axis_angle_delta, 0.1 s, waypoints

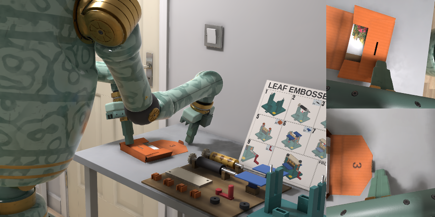R 586 -220 20, 14 32 -94, 97 -23 7, 0. L 439 -82 37, -21 -28 -94, -89 44 7, 0. Camera -857 -823 558, 87 42 -27, 44 -90 1

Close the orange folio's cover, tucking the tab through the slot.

right position: 0.0 0.0 0.0; rotation: -0.68 0.13 -0.72 0.8
left position: 0.0 0.0 -0.3; rotation: -0.12 -0.93 0.34 0.4; gripper: 0.0
